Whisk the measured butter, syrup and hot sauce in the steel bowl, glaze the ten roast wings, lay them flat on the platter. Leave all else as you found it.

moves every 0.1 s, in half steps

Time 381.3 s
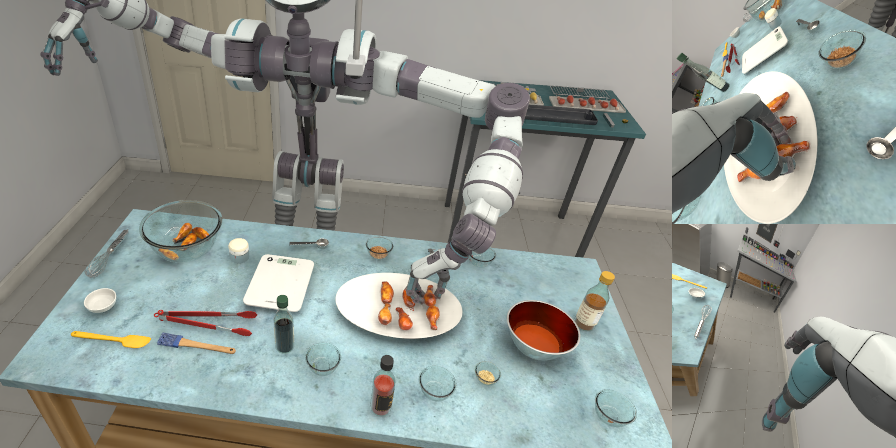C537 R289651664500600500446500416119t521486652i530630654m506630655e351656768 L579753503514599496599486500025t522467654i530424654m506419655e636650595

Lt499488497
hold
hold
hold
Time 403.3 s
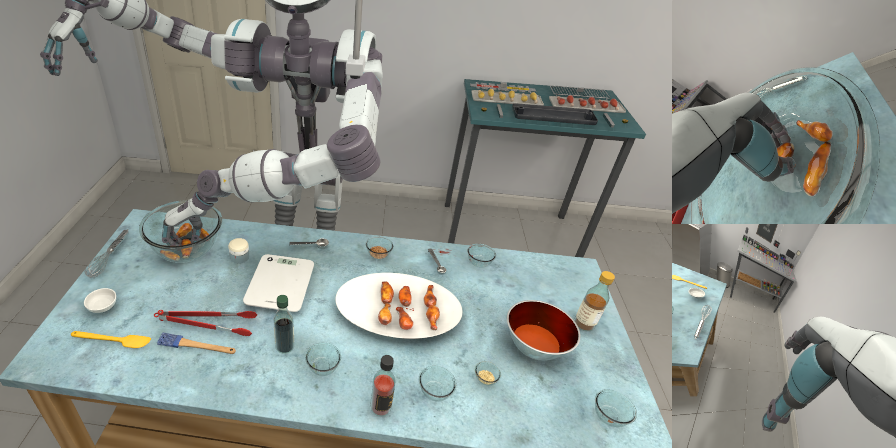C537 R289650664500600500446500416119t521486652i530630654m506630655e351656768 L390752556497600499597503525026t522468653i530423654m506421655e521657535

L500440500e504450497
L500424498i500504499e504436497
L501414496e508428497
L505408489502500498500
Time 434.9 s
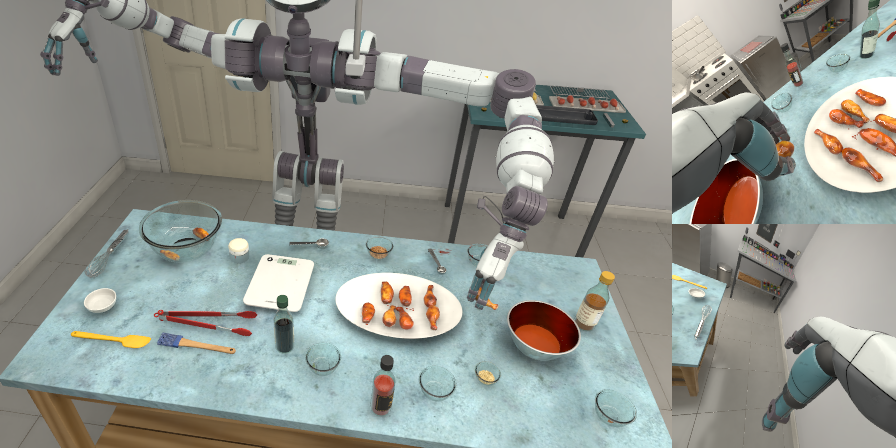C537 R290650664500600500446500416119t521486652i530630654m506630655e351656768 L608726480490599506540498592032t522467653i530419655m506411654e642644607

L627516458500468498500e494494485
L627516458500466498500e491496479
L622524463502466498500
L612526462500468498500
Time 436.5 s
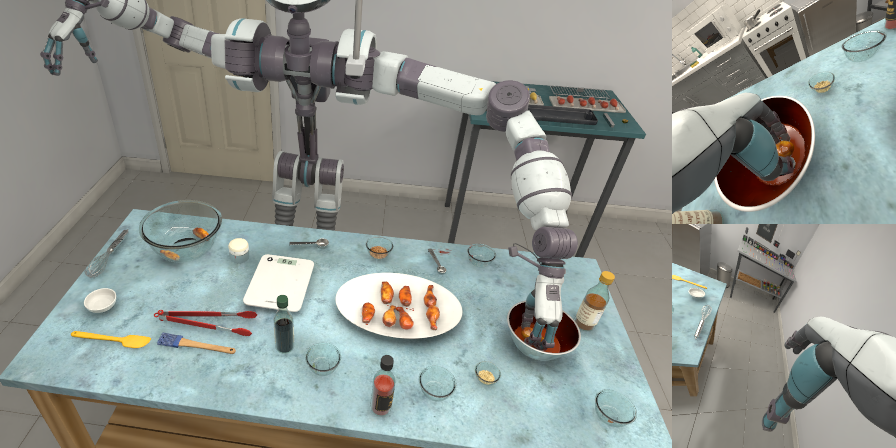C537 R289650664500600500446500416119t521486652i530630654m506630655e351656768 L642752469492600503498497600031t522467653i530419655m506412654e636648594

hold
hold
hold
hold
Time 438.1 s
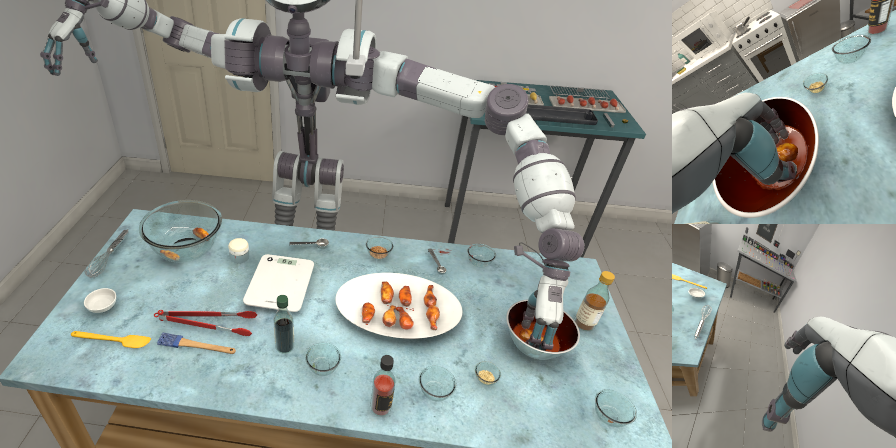C537 R289650664500600500446500416119t521486652i530630654m506630655e351656768 L642752469489599504510497599047t522476653i530409654m506409654e635650593

L506508499499534510500
L504506497497534510500
L504504497497530508500
L502504498499524508500t500499500
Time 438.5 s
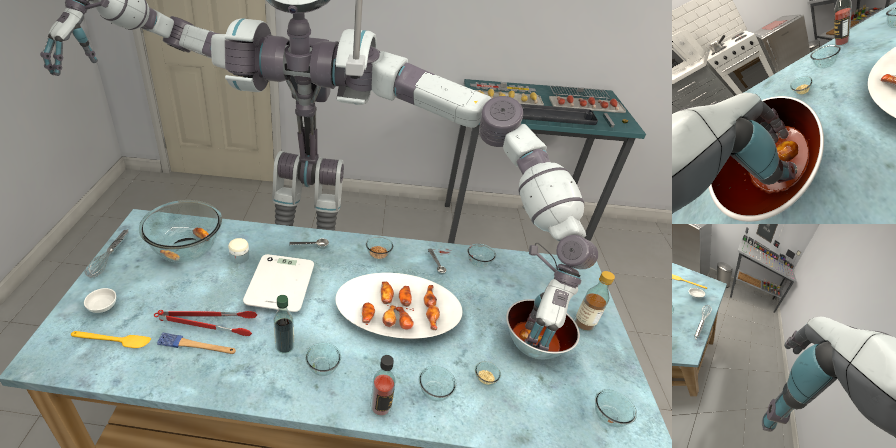C537 R290650664500600500446500416119t521486652i530630654m506630655e351656768 L643754468484598506532500595047t522477654i530409654m506409654e631657587

L502502500501516504500
L500502500500508502500
hold
L500500500
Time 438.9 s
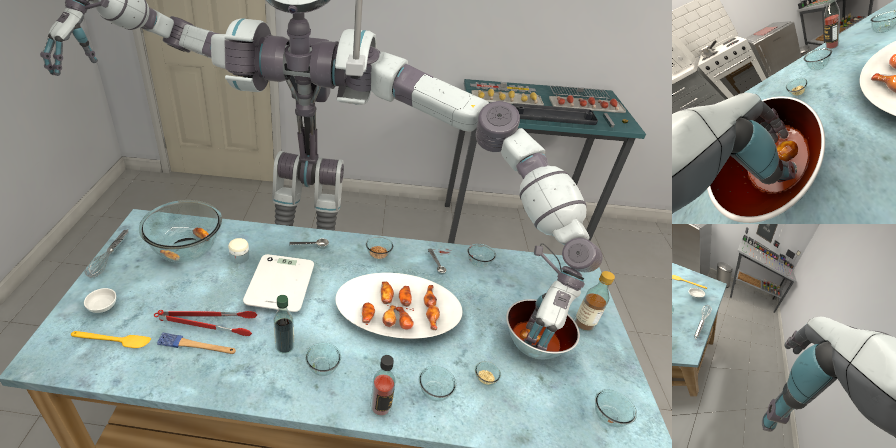C537 R289650664500600500446500416119t521486652i530630654m506630655e351656768 L643754468482598507537500593047t522476654i530409654m506409654e628660584

hold
hold
hold
hold
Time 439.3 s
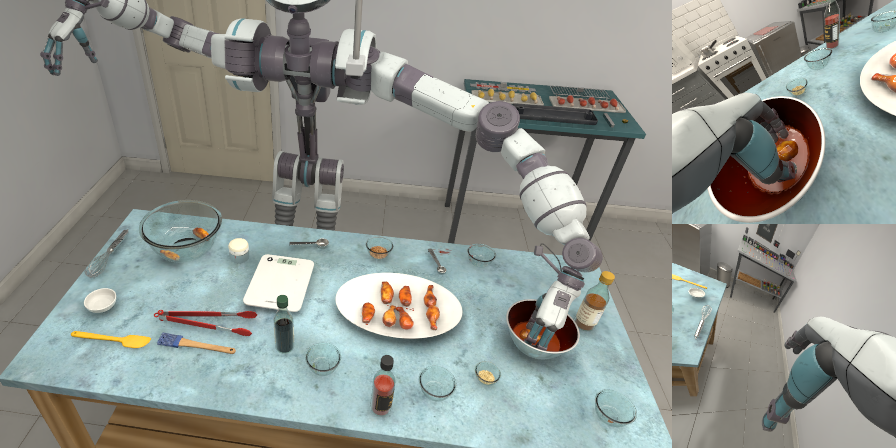C537 R289650664500600500446500416119t521486652i530630654m506630655e351656768 L643754468482598507537500593047t522476654i530409654m506409654e628660584

Lt499498499
Lt499495499i500503500m500504500
Lt500495500i500504500m500505500e503508506
Lt500496500i500504500
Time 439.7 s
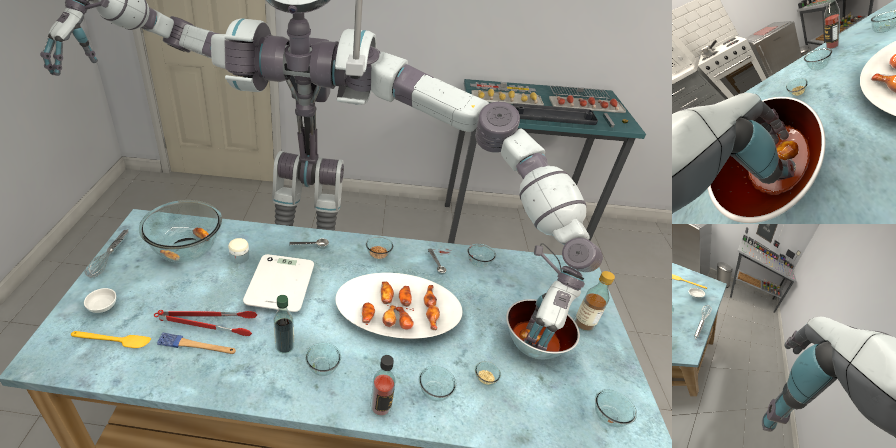C537 R289650664500600500446500416119t521486652i530630654m506630655e351656768 L643754468482598507537500593039t521471653i530412654m506413654e628660585

L500500500t500497500i500504500m500505500
Lt500496500i500504500m500505500
Li500504500
Lt500496500i500504500m500505500
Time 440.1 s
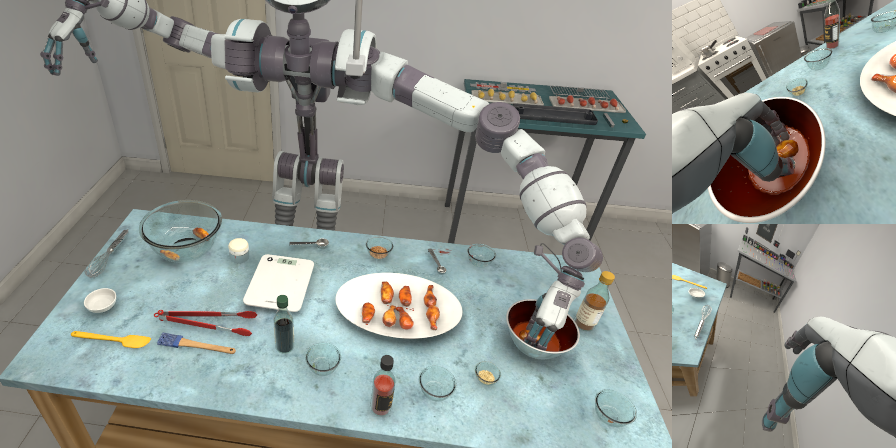C537 R289650664500600500446500416119t521486652i530630654m506630655e351656768 L643754468482598507537500593031t522468653i530416654m506418654e628661585

Lt500501500i500499500m500505500
Lt500497500i500502500m500501500
Lt500492498i500504499m500502499
Lt500488498i500507499m500502499
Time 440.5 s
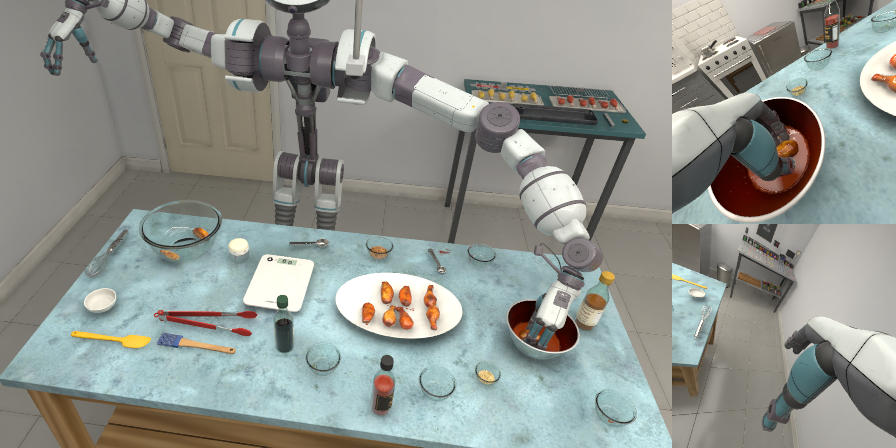C537 R289650664500600500446500416119t521486652i530630654m506630655e351656768 L643754468482598507537500593029t522467653i530417655m506419655e628661585

Lm500503499
hold
L500502500m500504499
Lt501490498i500507499
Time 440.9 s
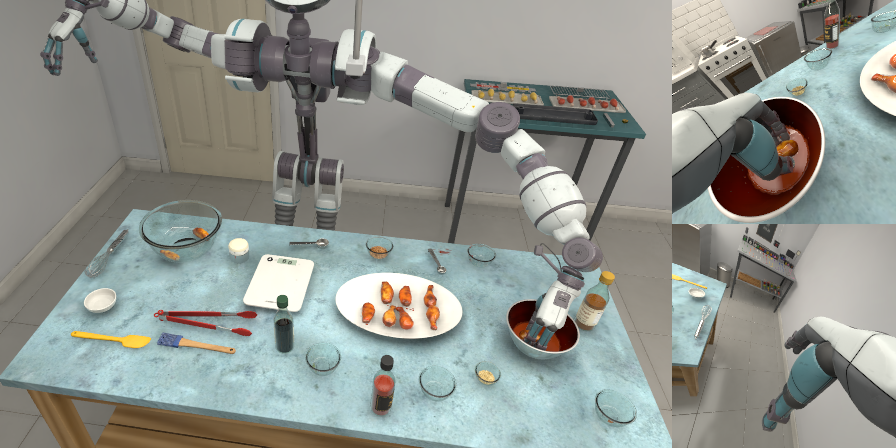C537 R289650664500600500446500416119t521486652i530630654m506630655e351656768 L643754468482598507537500593028t521466653i530418655m506420655e628661585

L500504500e501512504
hold
hold
L496502488
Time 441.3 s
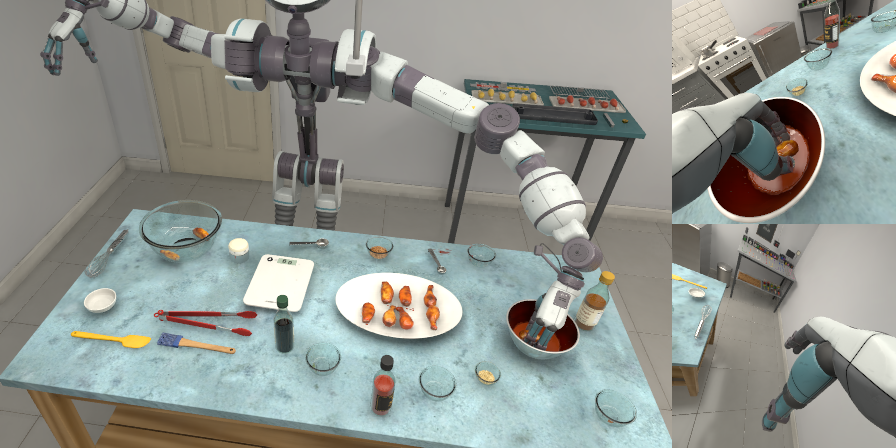C537 R289650664500600500446500416119t521486652i530630654m506630655e351656768 L643754468482598507537500593027t522466653i530418655m506420655e629662585

L490500475
L498500498
L519500546
L514500528
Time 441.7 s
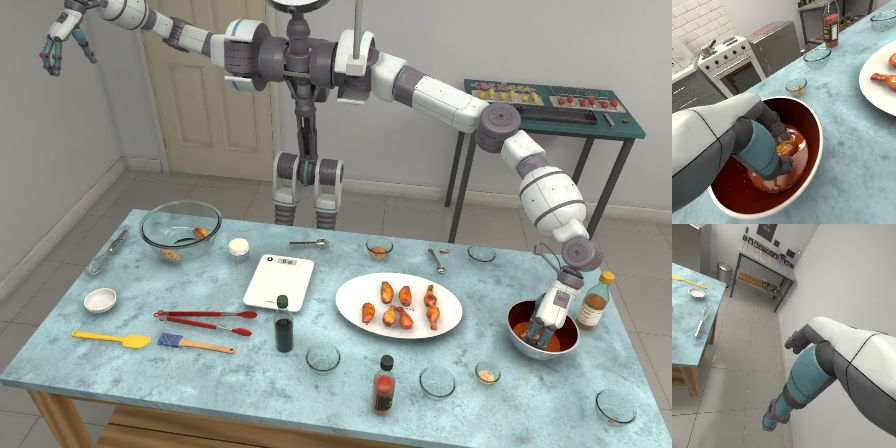C537 R289651663500600500446500416119t521486652i530630654m506630654e351656768 L644754471483598507537499593027t522466653i530418655m506420655e630662587

L489500463
L481502462
L508504527
L517500532
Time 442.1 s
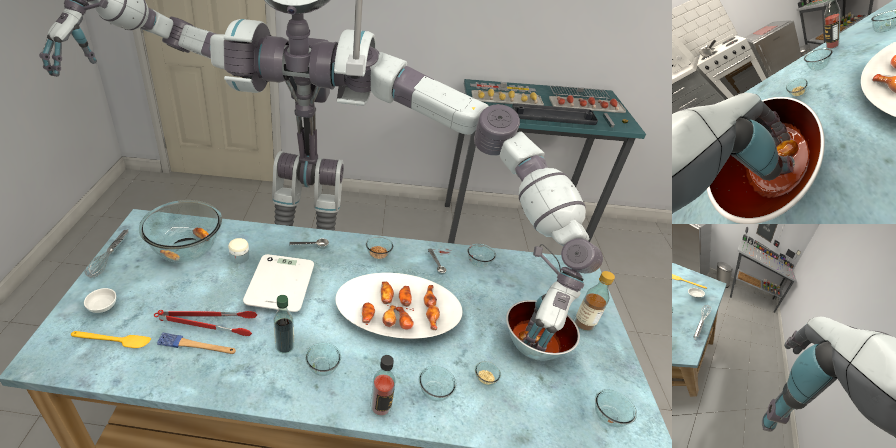C537 R289651662500600500446500416119t521486652i530630654m506630655e351656768 L644754470483598508537499593027t522466653i530418655m506420655e629663586

L492500473
L483500466
L507504523
L521502546496500488500
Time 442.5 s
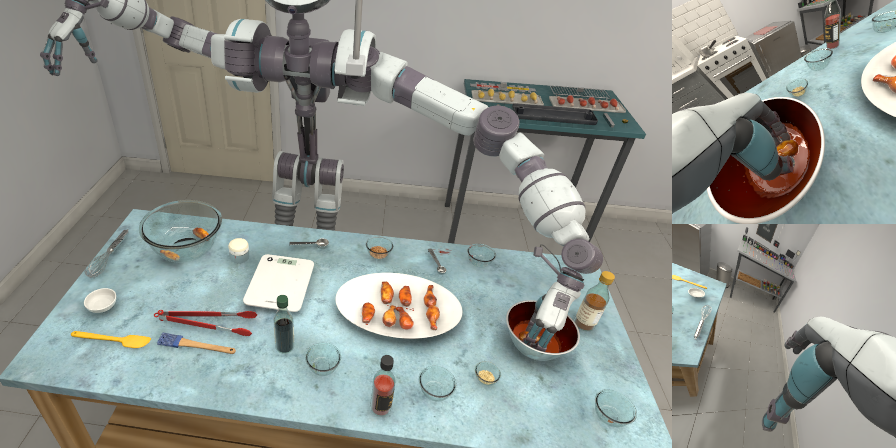C537 R289651663500600500446500416119t521486652i530630654m506630654e351656769 L644754469483598507537499593027t522466653i530418655m506420655e628664586

L506500515491500477500
L492500489485500466500
L496500486484500460500
L501502494484502458500
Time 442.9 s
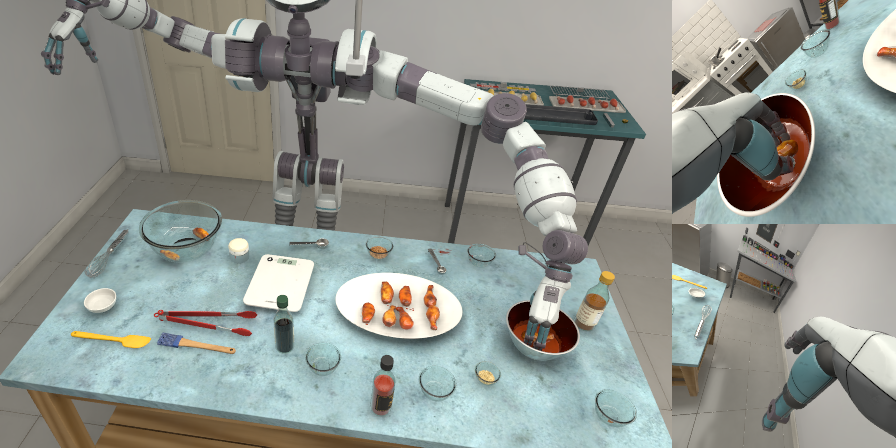C537 R290650664500600500446500416119t521486652i530630654m506630655e351656768 L645753468507600498536499593027t522466653i530418655m506420655e635658594

L503504495482502458500
L506502497486500470500
L504500499492500485500
L504496499497500494500
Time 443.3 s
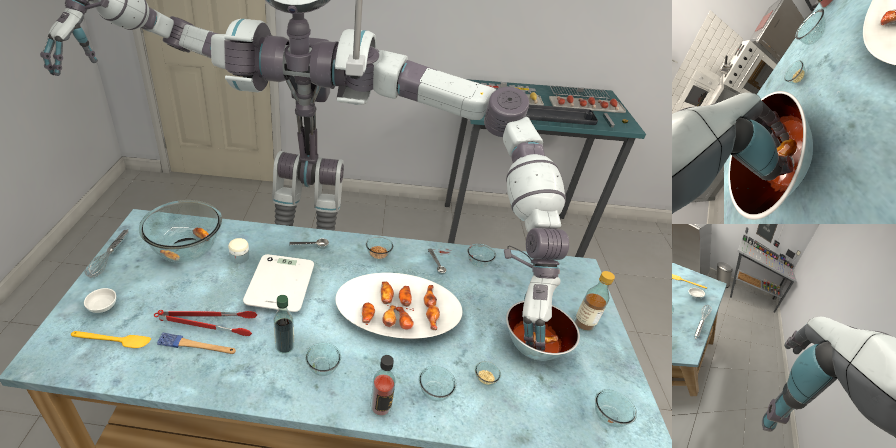C537 R289650664500600500446500416119t521486652i530630654m506630655e351656768 L646753467524596490537500593026t521466653i531418655m506422654e638655599

L502486500t501489498i499508498m500503499
L504474497506500511500
L506462497512500527500
L502446498516500540500
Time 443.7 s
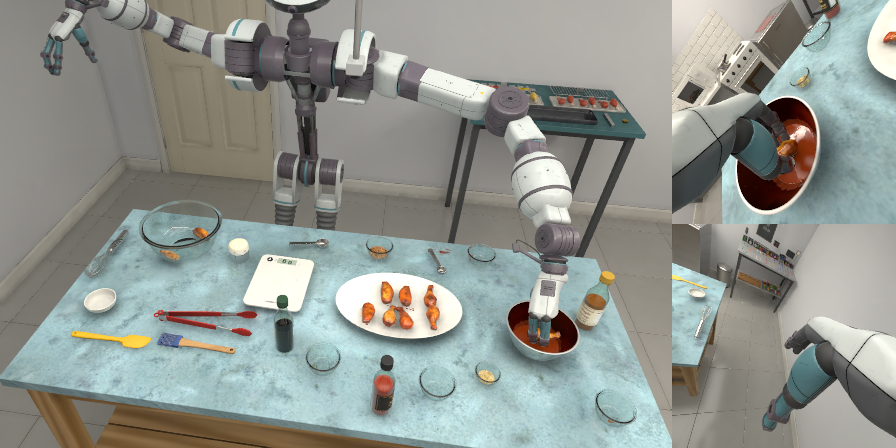C537 R289650664500600500446500416119t521486652i530630654m506630655e351656768 L646748467514599495537500593026t521466653i530418655m506422654e637655598

L496430501519500548500
L492426501519500546500
L490434501515500538500
L492456501510500525500
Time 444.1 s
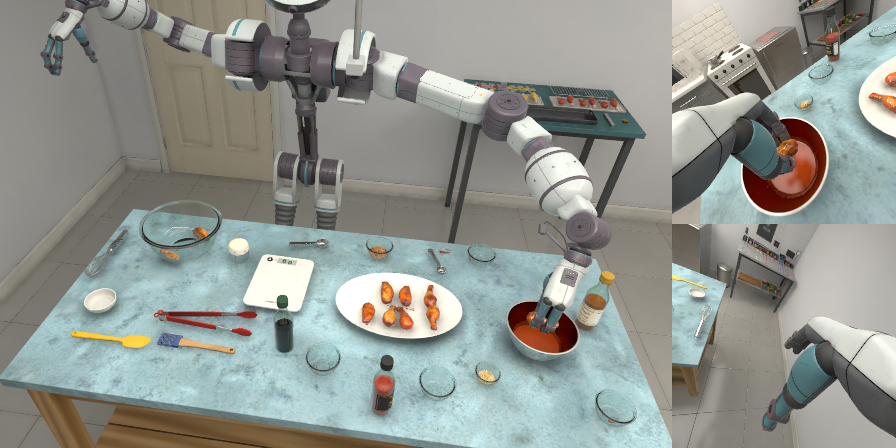C537 R290650664500600500446500416119t521486652i530630654m506630655e351656768 L643734468485599505537501593026t521466653i530418655m506422654e635655593

hold
L498496502503500504500
hold
hold
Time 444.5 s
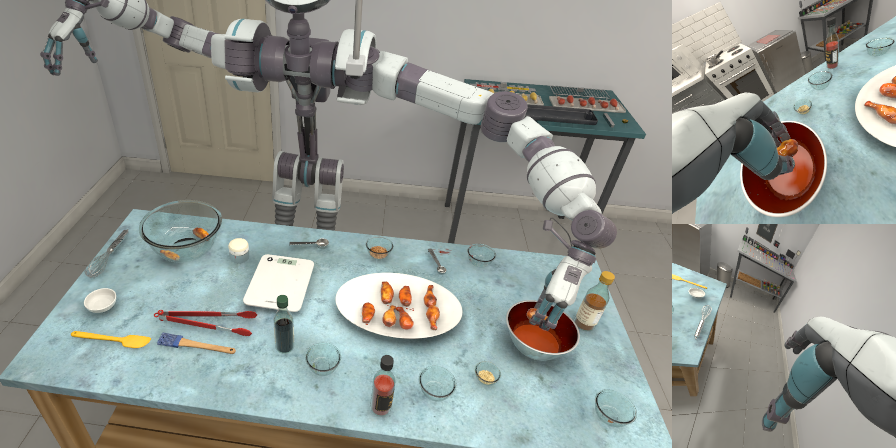C537 R290650664500600500446500416119t521486652i530630654m506630655e351656768 L643733469482598507537500593026t521466653i530418655m506422654e634655592

L473494512500510502500e505488507
L441488524500520502500
L414480534501530504500
L401480542501534504500
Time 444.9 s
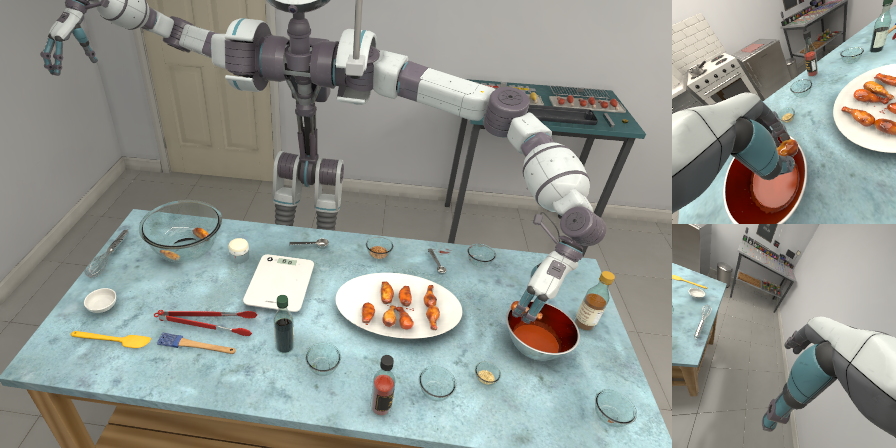C537 R290650664500600500446500416119t521486652i530630654m506630655e351656768 L631730473482598509550501586026t521466653i530418655m506422654e636653595

L397476543501536506500
L395476543501538506500
L395476543501538508500
L393478543501538508500e503492504
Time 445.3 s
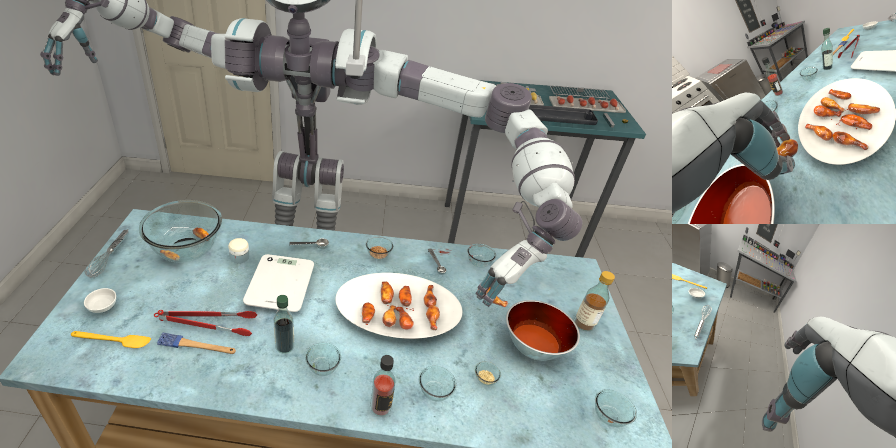C537 R290650664500600500446500416119t521486652i530630654m506630655e351656768 L610726482482597514571503571026t521466653i530418655m506422654e638652600

L393480543501538508500e500492498
L393484543501538508500e497496492
L393496545503538506500
L393502543503538506500
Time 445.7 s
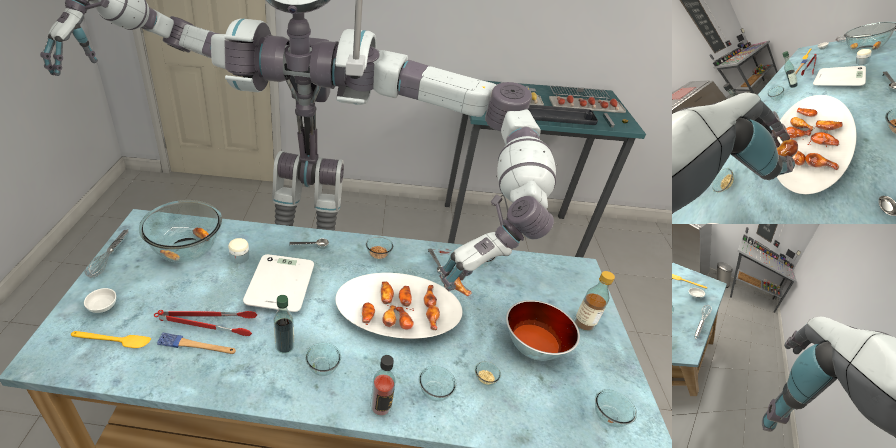C537 R289650664500600500446500416119t521486652i530630654m506630655e351656768 L588723491483597519586505550026t521466653i530418655m506422654e638651599

L393512541503538506500
L393522541505538507500
L395530541505538505500e476514459
L397532541505538505500e474514457
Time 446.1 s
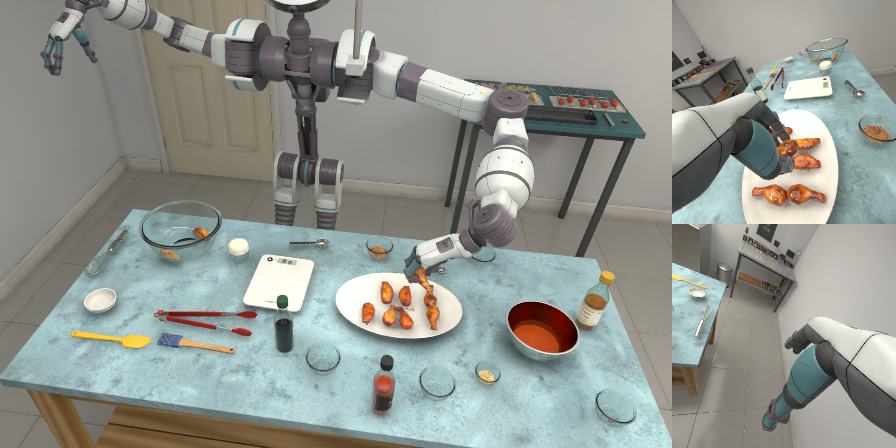C537 R290650664500600500446500416119t521486652i530630654m506630655e351656768 L567728500486596525596507526026t521466653i530418655m506422654e635654593

L397534541505538505500e470516456
L397534543505536505500e465522450
L399536540505536505500e463522451
L405542540505534503500e461526451
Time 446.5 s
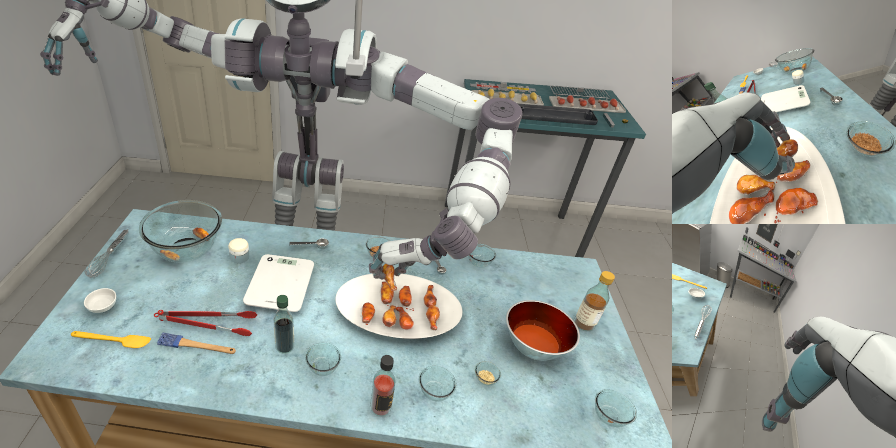C537 R289650664500600500446500416119t521486652i530630654m506630655e351656768 L547735508490595531599510501026t521466653i530418655m506422654e628657584

L424550531503528504500e464528459
L448552519501518504500e470526470
L473560512500510502500e477524479
L489556508
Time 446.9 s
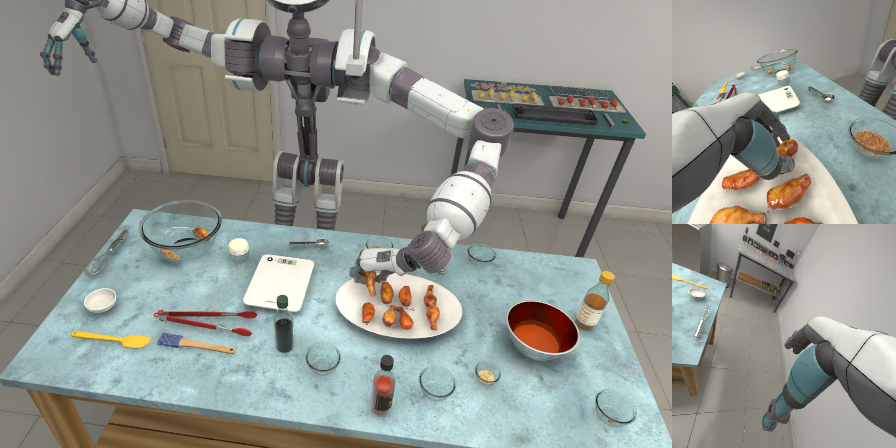C537 R289650664500600500446500416119t521486652i530630654m506630655e351656768 L537746512493594533599511489026t521466653i530418655m506422654e622662577

L498536502
hold
hold
hold
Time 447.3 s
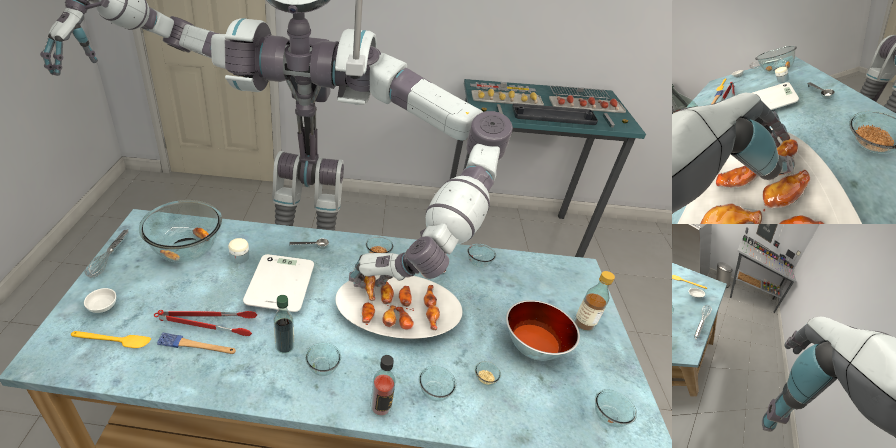C537 R290650664500600500446500416119t521486652i530630654m506630655e351656768 L537749512493594533599511489026t521466653i530418655m506422654e621664576

hold
hold
L500500500
hold
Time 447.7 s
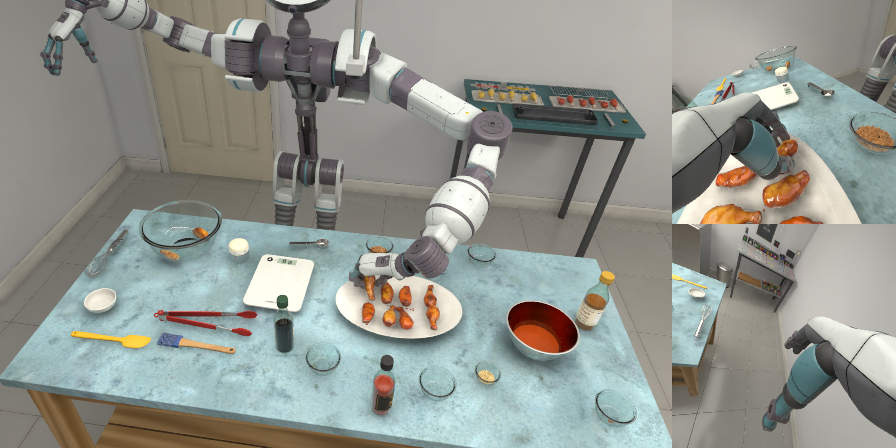C537 R290650664500600500446500416119t521486652i530630654m506630655e351656768 L537749512493594533599511489026t521466653i530418655m506422654e621664576

L500502500
L500510500
L500516500
L500516500
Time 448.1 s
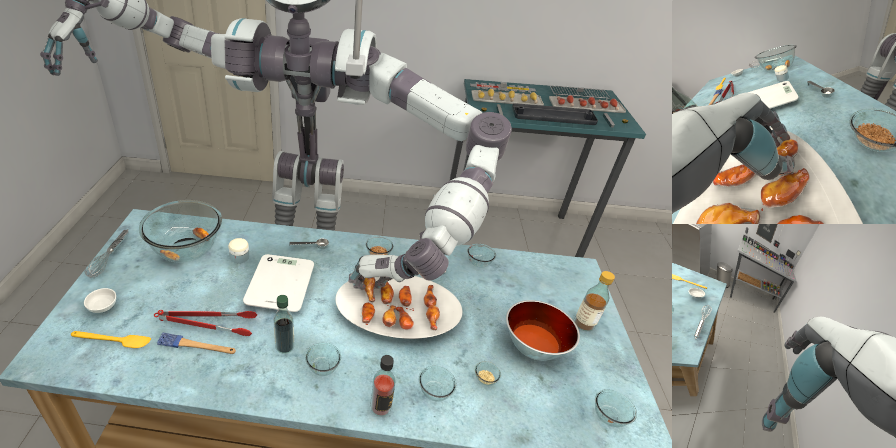C537 R289650664500600500446500416119t521486652i530630654m506630655e351656768 L537751512493594533599511489025t521466653i530418655m506422654e620665576

L500512500
hold
hold
hold
